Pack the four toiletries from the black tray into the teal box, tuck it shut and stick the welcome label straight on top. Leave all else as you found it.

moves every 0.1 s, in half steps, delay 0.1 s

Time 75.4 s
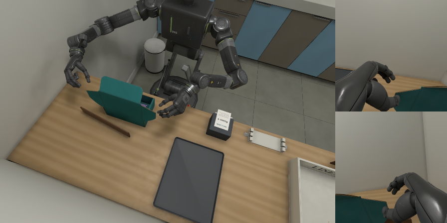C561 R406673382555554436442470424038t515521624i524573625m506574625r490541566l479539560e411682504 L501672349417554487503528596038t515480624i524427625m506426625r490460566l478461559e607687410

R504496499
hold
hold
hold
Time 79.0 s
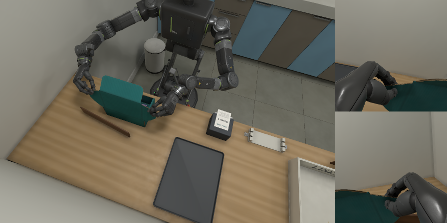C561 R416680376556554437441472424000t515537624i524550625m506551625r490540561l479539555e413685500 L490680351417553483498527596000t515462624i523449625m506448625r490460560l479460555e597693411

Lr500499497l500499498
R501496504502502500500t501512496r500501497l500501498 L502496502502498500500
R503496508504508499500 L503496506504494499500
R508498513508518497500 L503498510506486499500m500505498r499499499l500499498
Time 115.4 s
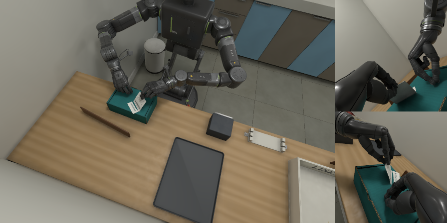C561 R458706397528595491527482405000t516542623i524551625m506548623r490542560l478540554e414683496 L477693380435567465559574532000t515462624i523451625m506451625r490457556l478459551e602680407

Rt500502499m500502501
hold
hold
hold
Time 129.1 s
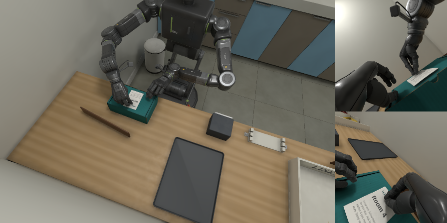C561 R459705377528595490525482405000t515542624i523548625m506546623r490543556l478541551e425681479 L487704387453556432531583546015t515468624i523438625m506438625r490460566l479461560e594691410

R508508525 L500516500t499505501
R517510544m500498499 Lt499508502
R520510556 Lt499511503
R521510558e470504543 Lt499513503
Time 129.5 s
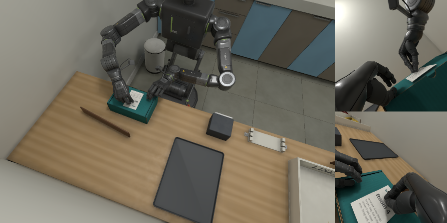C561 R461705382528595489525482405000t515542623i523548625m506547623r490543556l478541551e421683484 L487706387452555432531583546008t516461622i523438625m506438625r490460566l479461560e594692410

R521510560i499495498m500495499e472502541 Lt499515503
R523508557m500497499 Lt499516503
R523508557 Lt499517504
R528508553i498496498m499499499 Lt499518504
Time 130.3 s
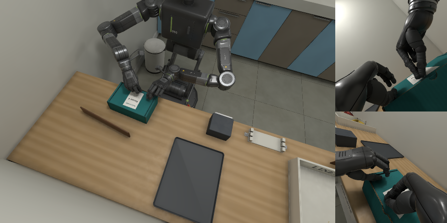C561 R472706397528595489525482405000t515542624i523548625m505546622r490543556l478541551e417684492 L487705386452555431531584545010t515463623i523438625m506438625r490460566l479461560e594692410

R475504423i499495498m500497500 Lt499523503
R470502421
R468502422 L499514504t500524503
R466502430 Lt499524503
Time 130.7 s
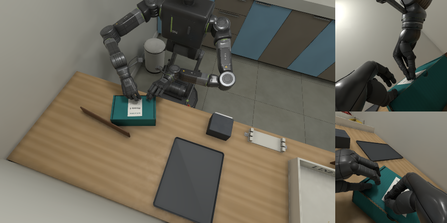C561 R469706381529595491525483405000t516540624i523547625m505544623r490543556l478541551e425683479 L487705386452555431531583546012t516465624i523438625m506438625r490460566l479461560e594692410

R456502464 Lt499525502
R443502498
R434502520m500501500e474496528 Lt499526502
R438502529i499497498
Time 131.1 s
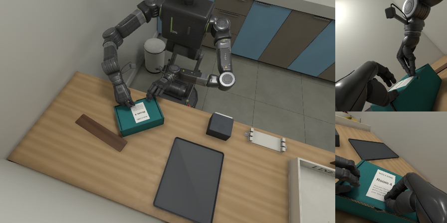C561 R461706375528595491525483405000t515541624i523547625m505545623r490543556l478541551e427682477 L487705386452555432531583546013t515466624i523438625m506438625r490460566l479461560e594692410

R471502549 Lt499526502
R506502568m500498499
R525504577 Lt498527502
R529504577
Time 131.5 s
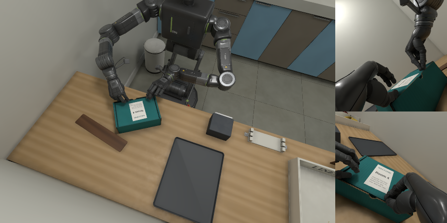C561 R455706384528595490524482405000t515543623i523549625m505547623r490543556l478541551e420683486 L487704386452555432531583546014t517467624i523438625m506438625r490460566l479461560e594692410

R529506577 Lt496527502
R529506573 Lt494526502
R521506547
Lt493525501
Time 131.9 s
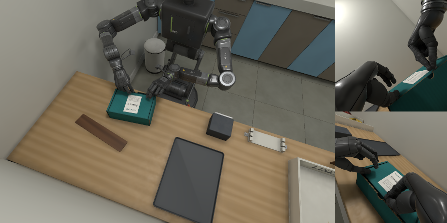C561 R460706400528595489524482405000t515544623i523549625m505547623r490543556l478541551e414684498 L487704387452555432531583546016t518469625i523438625m506438625r490460566l479461560e594692410

Lt493524501
Lt493524501
Lt492524501
R502500502 L503516492e507530517
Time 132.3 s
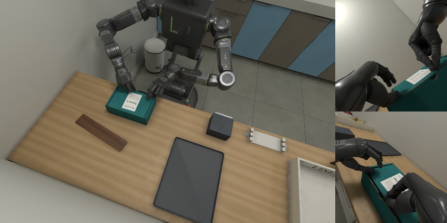C561 R461706402528595489524482405000t515544623i523549625m505546623r490543556l478541551e413685499 L487704388452555432531583546017t517470625i523438625m506438625r490460566l479461560e594692410

R502484502e510498501 L501502494500500498500e513570549
R502462502500500502500e518494497 L503480493t492523500e511586577
R504446499e521486495 L505462495t493519500e501578591
R504444501e521480495 L506454499t495512499e489560591
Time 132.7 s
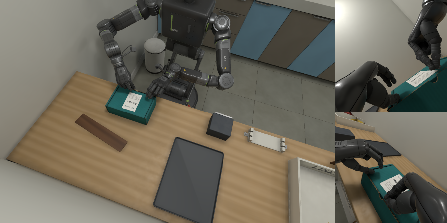C561 R461703402528596490525483405000t515543623i523549625m505546623r490543556l478541551e415684499 L486701387452556433532583546026t513479626i523438625m506438625r490460566l479461560e596702418

R503454504e521480495 L504456501t501493500e481542588
R500462502e522480497 L502462502t505481499e475532589
R502472500e522484499 L500472500t506480499e468528596
R502488500t501508498i499497499m500499500r500501499l500501499e518498497 L502490500t504486499e465534590
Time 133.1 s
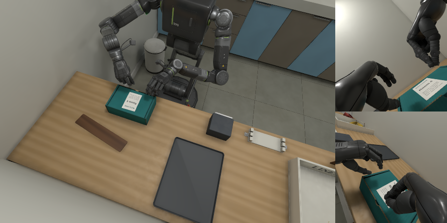C561 R461693402527596490525483405000t515543623i523549625m505546623r490543556l478541551e419680499 L487692386452556432532583546030t510483626i523438625m506438625r490460566l479461560e593712436

R502500500502500500500t500502499i500500499m500503501r499500500 Le476526556
Rt499502499i500501500r500499502l501499501 Lt501497500
Rt499501499r500498503l501498503
Rt499502499r500499503l501498503
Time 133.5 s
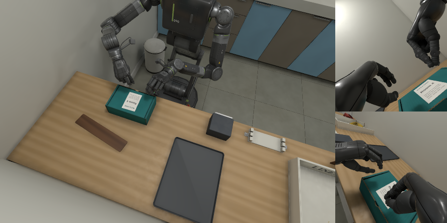C561 R461692402528596491525483404000t515542624i523549625m505548624r490543556l478542551e422679498 L487691386452556432532583546016t514469625i523438625m506438625r490460566l479461560e588716448

Ri501501500r500499502l500499502
Rt499502499r500500502 B503499500
Rl500500501 B514497500
Rm500502501r500500501 B528495500
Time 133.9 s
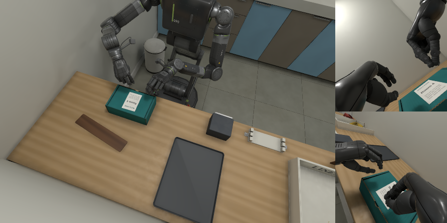C561 R461691402528596491525483405000t515541624i524549625m505548624r490541560l478540554e421679498 L487691386452556432532583546016t515469625i523438625m506438625r490460566l479461560e588716448

B540493501
B547492501
B550491501
B549491500
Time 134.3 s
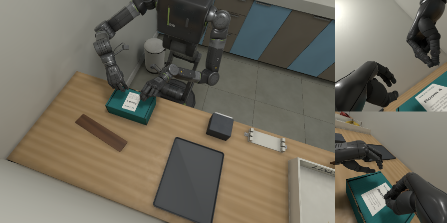C561 R452692388528596491525483405000t515541623i524549625m505548624r490541560l478540555e413679484 L478691372453556432532583546016t515469625i523438625m506438625r490460566l479461560e579716435

Rt499501499 B541492500
B530495500
B517497501
hold
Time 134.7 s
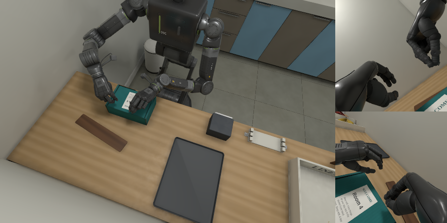C561 R441692371528596491525484405000t515541623i524548625m505549624r490541560l478540555e401679468 L467692356453556432532583546016t515469625i523438625m506438625r490460566l479461560e568717418

hold
hold
hold
hold
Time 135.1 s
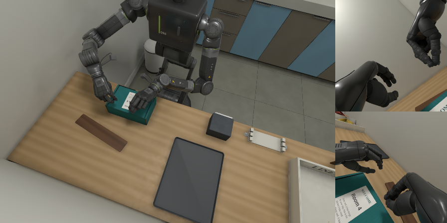C561 R442691373528596490525483405000t514540623i524548625m505549624r490541560l478540555e401679468 L468691357453555432532583546016t515469625i523438625m506438625r490460566l479461560e569717419

Rm500499500
hold
hold
Rt500503499
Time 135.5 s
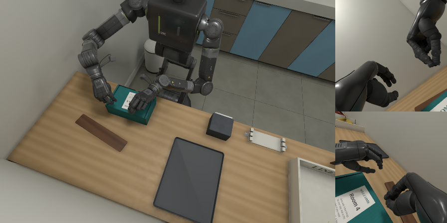C561 R441691371528596491525483405000t514540623i524548625m505549624r490541560l478540555e401679468 L467691356453556432532583546016t515469625i523438625m506438625r490460566l479461560e568716418

hold
R500498498500502500500t500502499i501505501m501500500 L502496500502500500500t500503500i500498500m500497500
R493500491503512504500t499491502i504513503m501511503r500499501l501500501 L505488493510500499500t500508500i500492500m500491500
R481502481505522507500t499471503i505532504m501532504r500499503l500500503 L510478486519502495500t500510500i500490500m500490500
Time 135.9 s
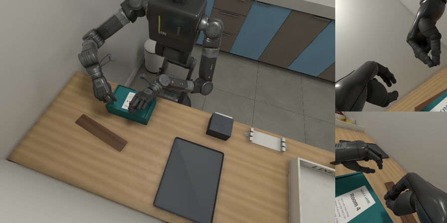C561 R441691371528596491524483404000t514540623i524548625m506549624r490541560l478540555e402679468 L467691356453556432532583546016t515469625i523437625m506438625r490460566l479461560e568716418

R469506468510536511500t499458501i502542502m500542501r500499505l500500503 L517466477531504493500
R462510459512546512500t500464499i501537499l500500503 L520460471541504490500
R459510455512550514500i497524497m500520497 L520456469545504489500
R457510456513550516500t501493499i498514497r500500501 L520456469547506489500
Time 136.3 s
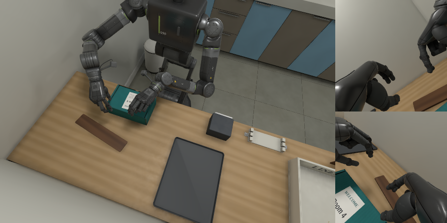C561 R435693365519598491502491400067t513504625i526584629m506588627r490540565l478540558e403677463 L470686352455571446536570562035t515478625i523428625m506428625r490460566l479461560e567709408

R455510458513552516500i498508497l500499501 L520456471547506489500
R460514459513552516500i499507497 L520456471545506489500e481428442
R464520463510548515500t501501500i500505497 L518458471545506489500
R468530464510544515500 L519458467547504489500
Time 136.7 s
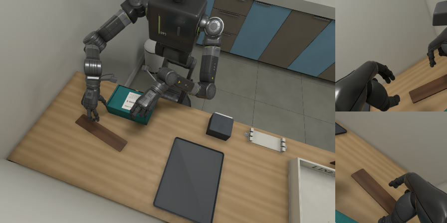C561 R425696356507600496467498406083t514497624i524593628m507596625r490540566l478539559e408673453 L473679346460588475544543579036t515479625i523427625m506428625r490460566l479461560e564696395

R471546470507528509500i500502498l501500500 L518460469547504489500
R476560473i500501499 L518458469545506489500
R481572481 L518458469543506490500
R488574486 L516460471543504490500
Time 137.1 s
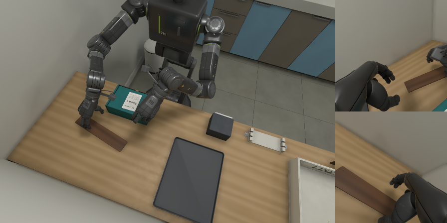C561 R418706349500600501448501415084t515498624i524597625m507596625r490540566l479539559e415673446 L478671340467594507549511587036t515479625i523427625m506428625r490460566l479461560e557680386

R495562491 L513468476537504491500e481422479
R497544494 L512476482527502494500e493434483
R500524498 L509486491514500496500e501460490
hold
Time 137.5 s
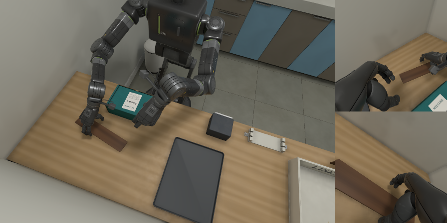C561 R416719346500600501448501415084t515498624i524597625m507596625r490540566l479539559e419677446 L480664336473590533552484584036t515479625i523427625m506428625r490460566l479461560e553664382

R500498502
hold
hold
L502498502
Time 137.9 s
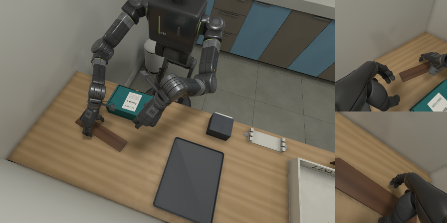C561 R416720346500600500448500415084t515498624i524597625m507596625r490540566l479539559e419678446 L481664335474590535551482584036t515479625i523427625m506428625r490460566l479461560e553663381

hold
hold
L503498504
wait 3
R502500502t500502500i500499500m500499500
R502504502t500507501i500496501m500497500r500500499l500500499
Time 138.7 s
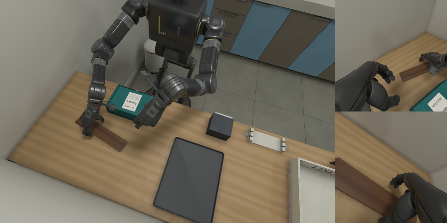C561 R416720346500600500448500415084t515498624i524597625m507596625r490540566l479539559e419678446 L481664335474590535551483584036t515479625i523427625m506428625r490460566l479461560e554663381

R502508502t500502500i500499500m500499500r500500501l500500501
R500510502t500506501i500496501m500497500r500500499l500500499
R501510504498500500500t500498500i500499500m500499500r500500501l500500501
R501510504t500503500m500498500r500500499
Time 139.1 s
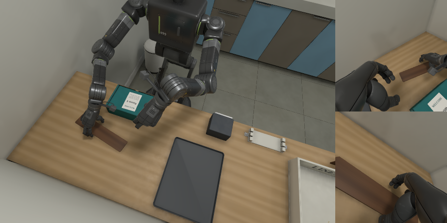C561 R416722346500600500448500415077t515502625i524594626m507594625r490540566l479539559e419678446 L481664335474590535551483584036t515479625i523427625m506428625r490460566l479461560e554663381

R500510502t500497499m499500500r500500501
R500510502m500501500
R502508502m500501500
R500508502t500499500
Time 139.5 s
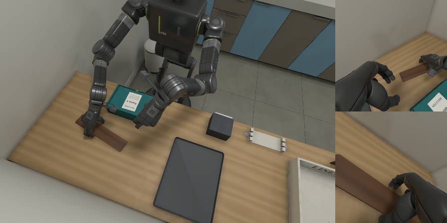C561 R416725346500600500448500415077t515501624i524593626m506593625r490540566l479539560e420680446 L481664335474590535551483584036t515479625i523427625m506428625r490460566l479461560e554663381

R500506502
R500504502
R502502502
R502504502
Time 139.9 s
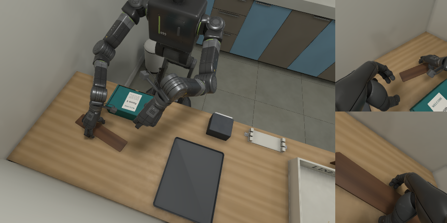C561 R416727346500600500448500415078t515500624i524593626m506594625r490540566l479539560e420680446 L481664335474590535551483584036t515479625i523427625m506428625r490460566l479461560e554663381

R501504504
R500496502
R500496502m500499500
Rm500499500
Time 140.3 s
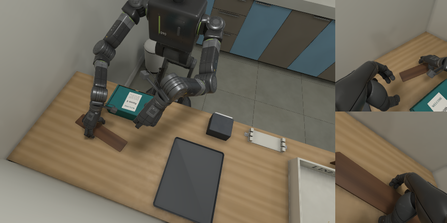C561 R416727346500600499448499415078t515500624i524593626m506594625r490540566l479539560e420680446 L481664335474590535551483584036t515479625i523427625m506428625r490460566l479461560e554663381

hold
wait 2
R500502502
R500506502
hold
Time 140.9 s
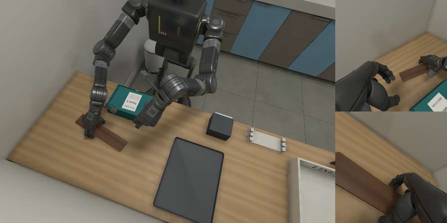C561 R416727346500600499448499415077t515500624i524593626m506593625r490540566l479539560e420680446 L481664336474590535551483584036t515479625i523427625m506428625r490460566l479461560e554663381

Rm500501501
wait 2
Rt500506500i500496499m500494500
R501502504t500512500i500491499m500489500
Ri500489500
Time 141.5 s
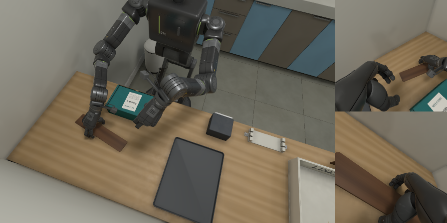C561 R416727346500600499448499415076t515501624i524592626m506592625r490540566l479539560e420681446 L481664336474590535551483584036t515479625i523427625m506428625r490460566l479461560e554663381

Rt500507500i500498500m500497500r500500499
Rt501515499i499495500m500495499r500500497l500500498
Rt501523498i499491500m500491499l501500497
Rt501524498i499489500m500489499r500500497
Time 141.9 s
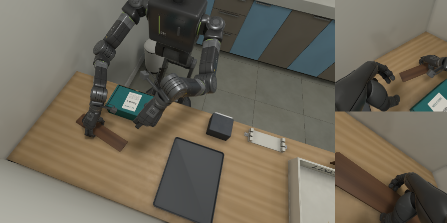C561 R416727346500600499448499415063t515507624i524586625m506586625r490540566l479539559e420680446 L481664335474590535551483584036t515479625i523427625m506428625r490460566l479461560e554663381

Rt501519499i500490500m500490499r500500497l501501497
Rt501512500i500493500m500493500r500500497
Rt501507500l500500498
Rt501506500r500501498l500501498
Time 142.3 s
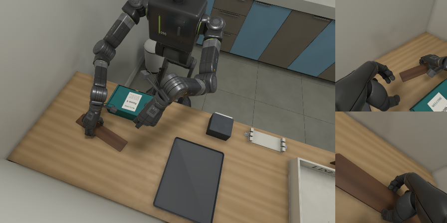C561 R416726346500600499448499415049t515516624i523579625m506581625r490540562l479540556e420680446 L481664336474590534551483584036t515479625i523427625m506428625r490460566l479461560e554663381

Rt501507499i500498500m500496499
Rt501506499r500501498l500501498
R501506504t501505500i500499500m500498500l500500499
R501500504t500498500i500505500m500503500r500500502l500500502
R495492507t500491500i500510500m500508500r500499505l501498503
R482482515500500502500t500488500i500511500m500510500r500499504l500499506
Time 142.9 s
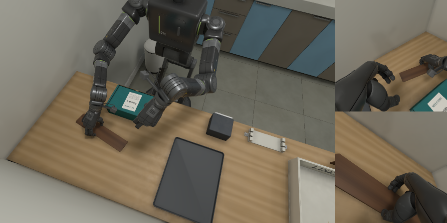C561 R416726346500600499448499415050t515515625i523579625m506581625r491541559l479541553e420680446 L481664335474590535551483584036t515479625i523427625m506428625r490460566l479461560e554663381

R465480525t500488500i500509500l500499504
R449486538t500494500i500504500r500500502
R438494545i500501500l500500501
R432496546r500500502
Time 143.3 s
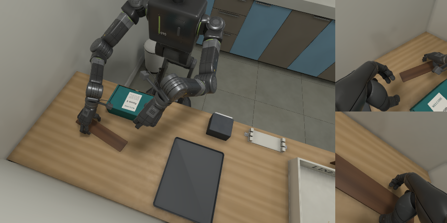C561 R410723350499600499448499415073t515503625i523591626m506591625r491540564l479539559e415680451 L481664335474590535551483584036t515479625i523427625m506428625r490460566l479461560e554663381

R447500536
R469506523
R489508510500502500500
hold
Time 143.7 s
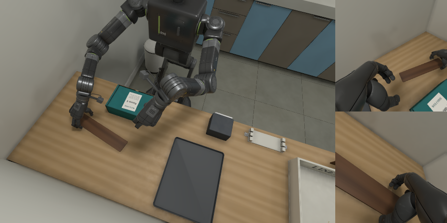C561 R398724358499600499448499415073t515502624i523591625m506591625r491540565l479539559e409681458 L481664336474590535551483584036t515479625i523427625m506428625r490460566l479461560e554663381

hold
R500496502
R500496502
hold
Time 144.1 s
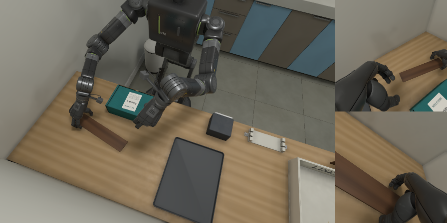C561 R398724358499600499447499415073t515502624i523591625m506591625r491540565l479539559e409681458 L481664335474590535551483584036t515479625i523427625m506428625r490460566l479461560e554663381

hold
R502504502
R502510500498500500500
R502512502
R500508502498500502500
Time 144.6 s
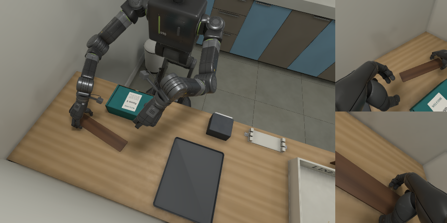C561 R398726358499600499447499415073t515502624i523591625m506591625r491540565l479539559e409682458 L481664336474590535551483584036t515479625i523427625m506428625r490460566l479461560e554663381

R500506502
hold
Rt500501500
hold
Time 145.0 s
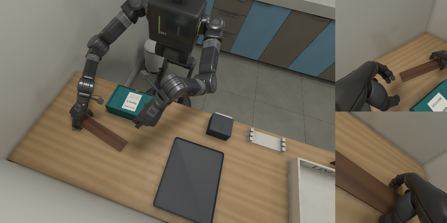C561 R398727358498600498447498415074t515502624i523591625m506591625r491540565l479539559e409682459 L481664336474590535551483584036t515479625i523427625m506428625r490460566l479461560e554663381

hold
Rt500505500i500495500m500495500
hold
Rm500495500
Rt500506500i500497500m500497500
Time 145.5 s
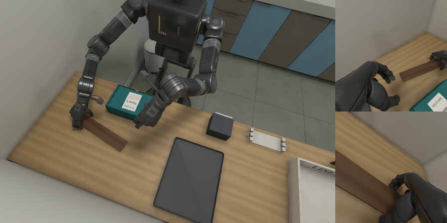C561 R398727358499600499447498415069t515503624i523587625m506587625r491540565l479539559e409682459 L481664336474590535551483584036t515479625i523427625m506428625r490460566l479461560e554663381

hold
Rt500503500i500499500
Rt501507501i500497500m500497500r499501499l500500498
R500504502r500500497
R500506502t501508501m500497500l501500497
R500508502r500500497
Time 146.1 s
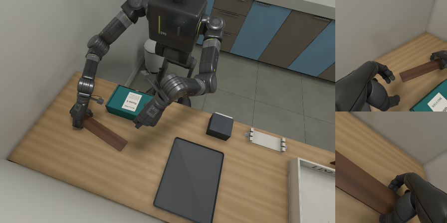C561 R398727358499600499447498415064t515504625i523584625m506584625r490540564l478539558e409682459 L481664336474590535551483584036t515479625i523427625m506428625r490460566l479461560e554663381

Rr500500497l501501498
Rl500501498
Rt501508500r500501498
Rl500501498
hold
R500506502r499501499l500500499
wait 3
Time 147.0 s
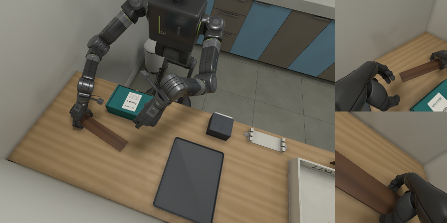C561 R398727358499600499447498415064t515505624i523583625m506583625r490542559l478541553e410682458 L481664336474590535551483584036t515479625i523427625m506428625r490460566l479461560e554663381

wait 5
R502500502500500502500
R502496502501500504500
R502490502501500506500i500498500
R502486502501500506500m500498500
R504484501503500506500t500506500i500497500m500497500
